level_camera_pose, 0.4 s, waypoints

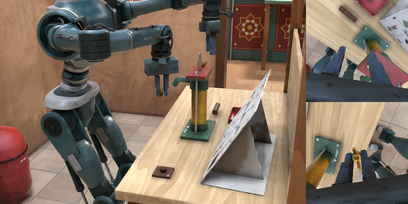R 18 471 1281, 0 100 0, -97 0 -24, 16. L 218 378 1504, 1 100 0, 13 0 -99, 44. Base. Camera 681, -1 37 93, 100 3 0
R505618570500600500403500476016 L555594626501600500513500401044 B500500500

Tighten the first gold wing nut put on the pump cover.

R524599582500600500419500441007 L562624636500600500571500429044
